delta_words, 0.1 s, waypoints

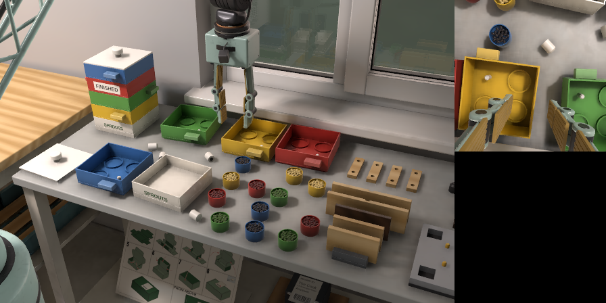R 1 656 1255, 0 100 0, -90 0 43, 64. Base. Camera 739, -2 52 85, 100 3 0

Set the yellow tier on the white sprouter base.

R left 7 down 1 away 1 cw 1 close 40 B500500500
